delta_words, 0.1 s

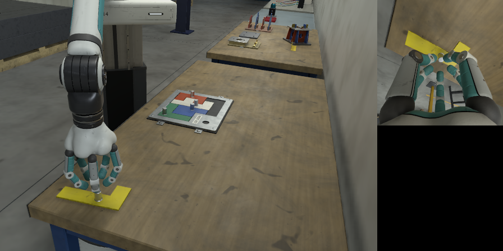R -188 457 562, 0 100 0, 80 0 -61, 32, tips 0 -24 147, 23 -7 147, 14 20 147, -14 19 146, -23 -7 147. Base. Camera 519, 3 48 88, 100 -6 0

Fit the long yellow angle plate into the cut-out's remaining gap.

R down 5 close 1t500500500i501500499m500500500r499500500l500500499 B500500500
